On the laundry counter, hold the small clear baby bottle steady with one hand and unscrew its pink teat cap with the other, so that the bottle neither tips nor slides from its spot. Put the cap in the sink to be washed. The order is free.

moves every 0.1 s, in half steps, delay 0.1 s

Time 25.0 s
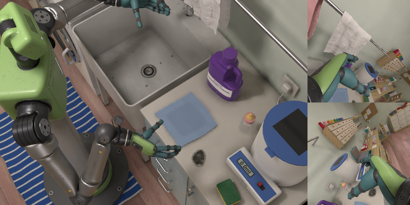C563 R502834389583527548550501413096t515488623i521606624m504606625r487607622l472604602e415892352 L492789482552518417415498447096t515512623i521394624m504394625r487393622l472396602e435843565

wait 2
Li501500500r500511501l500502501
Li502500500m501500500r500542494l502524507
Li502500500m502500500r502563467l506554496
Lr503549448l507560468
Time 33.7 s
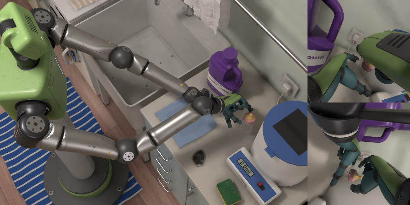C563 R578880429568563463548500588042t515508624i515586625m506544574r490540566l479539560e462860384 L576892428557531424420500440096t515512623i523394624m506394625r490460566l479461560e456857486

R517514496502516501500 L503504500
R515512495500508500500 L500506497e494500479
R511510494 Le495500485
R510508495
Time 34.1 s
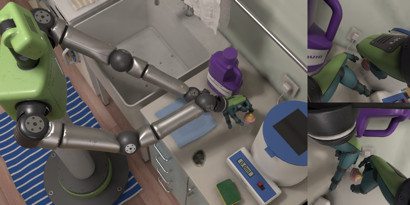C563 R582883428563564456557500582042t515508624i515586625m506544574r490540566l479539560e464857391 L577893428556532424419500441096t515512623i523394624m506394625r490460566l479461560e455856482

R505506497
R503502500
hold
R500500500
hold
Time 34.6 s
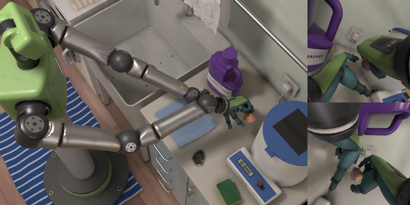C563 R583884428563564456557500582042t515508624i515586625m506544574r490540566l479539560e464856392 L577893428556532424419500441096t515512623i523394624m506394625r490460566l479461560e455856481

hold
R504500501t500503500i500497500
R507502504t500505500i500494500
L500500497
Rt500504500i500495500
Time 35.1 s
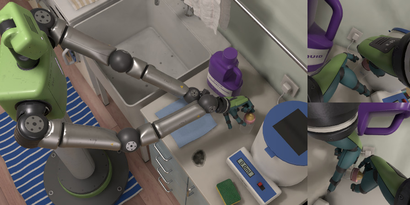C563 R584884428563564456557500582036t515511624i515581625m506544574r490540566l479539560e465855393 L577893428556532424420500441096t515512623i523394624m506394625r490460566l479461560e455856481

Rt500503500i500495500 L500500497
Rt500503500i500495500 L500502497
Rt500504500i500496500
Rt500504500i500496500 L498502496502500501500
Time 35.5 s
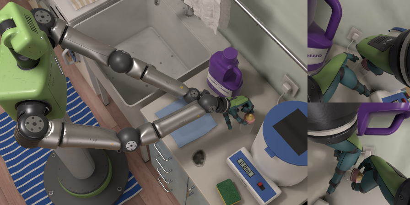C563 R584884428563564456557500582030t515515624i515576625m506543574r490540566l479539560e465855393 L576893427556532424419500441096t515512623i523394624m506394625r490460566l479461560e455856480

R496500502t500504500i500496500 L498502496
R493500502i500497500 L498502496
R492500503t501511498i501489498m500500498r500501498l500501498 L498502496
R490500505t501520496i502481495m500500497r500500497l501500497 L498502496
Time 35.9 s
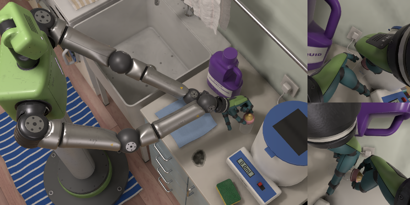C563 R583884428563564456557500582027t515517624i515574626m506543574r490540566l479539560e464855393 L576894426556532424420500441096t515512623i523394624m506394625r490460566l479461560e455855479

R492500503t501522495i502478494m500500497r500500497l501500497 L500500494
R494500500t501523495i502477494m500500497r500500497l501500497
R497500500m500500497r500500497
Rm500500497r500500497l500500498
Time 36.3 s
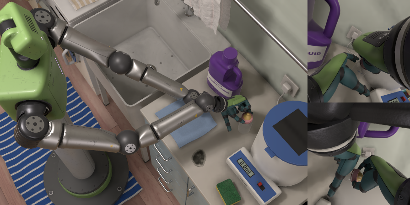C563 R581884429563564456557500582024t515519624i515572625m506544570r490540562l479539556e463857392 L576894425556533424419500441096t515512623i523394624m506394625r490460566l479461560e455855478

Rm500500497r500500497l500500498
hold
Rm500500497r500501497l500501498
hold
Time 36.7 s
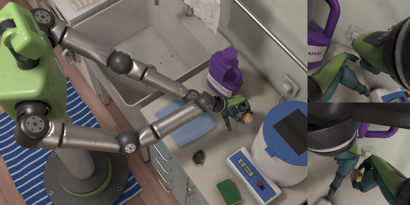C563 R581884429563564456557500582024t515519624i514572625m506544567r490540559l479539554e463857391 L576894426556533424420500441096t515512623i523394624m506394625r490460566l479461560e455855478

Rm500500497l500501498
Rm500501498r499501499
hold
Rt501525494i504475493m500501499r500501499l500501499 Lt500496501i500507501m500504500
R499500502r500501499 Lt500490501i500513501m500510500
R497500503r500502499 Lt500492501i500507500m500512500
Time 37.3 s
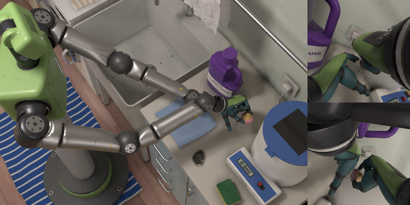C563 R581884429563564456557500582024t515519624i514572625m506545563r490542556l478541551e463857392 L576894426556533424420500441096t515510624i523400625m506396625r490460566l479461560e455855478

Rt501526493 Lt500494500i501499500m500505500
R499500502 Lt500495500m500504500
R499500502 Lt500494501i500506501l500500499
Lt500486501i499512501m500507500r500500497l500500497
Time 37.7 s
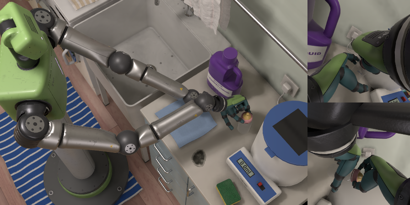C563 R581884430563564456557500582024t514519624i514572625m506545563r490543556l478542551e463858392 L576894426556533424420500441082t515500624i524402625m506405625r490460566l479461560e455855478

Lt500487501i499511500
R502500501 L498500499500500500500t500488500i500511500m500507500r500500497l501500497
Lt500509499i501500500m501497500r500500502l500500502
Lm501495500r500500502l500500502
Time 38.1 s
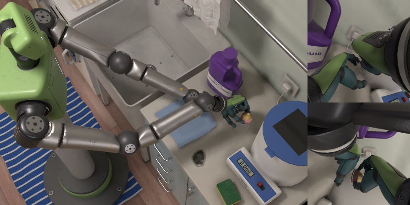C563 R581884429563564456557501582025t512518624i515571625m506545563r490543556l478542551e463858391 L576894426556533424420500440060t515486625i523410626m506412625r490460563l479461557e455855479

Rt506527494 Li500498500m501494500
L500500497m500498500r500499501l500500501
Li500502500m500501500
hold
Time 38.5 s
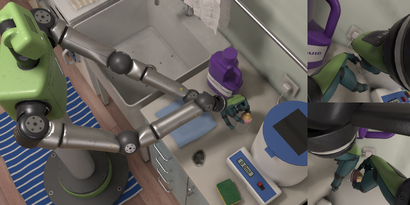C563 R581884430563564456557500582025t514518624i515571625m506545563r490543556l478542551e463858392 L576894426556533424420500440078t515499624i524405625m506406625r490460566l478461559e455855478

Li500504500
R499504502
R499506502 Li500504500
R500506500 Li500504500
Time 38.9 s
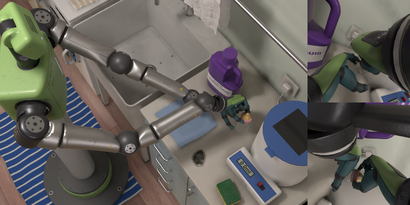C563 R581884430563564456557500582025t514518624i515571625m506545563r490543556l478542551e463858392 L576894426556533424420500440077t515499624i524406625m506407625r490460566l478461559e455855478

Li500505501
Lm500502500
hold
Lt500497500i500503500m500501500
Lt500495500i500501500m499500500
Lt500495500m500499500
Lt500495500
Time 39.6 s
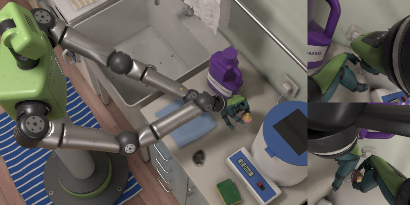C563 R581884430563564456557500582025t513518624i514571625m506545563r490543556l478542551e463858392 L576894426556533424420500440075t515496624i524406625m506407625r490460566l478461559e455855478

Lt500495500
hold
Lt500496500
Lt499496500
hold
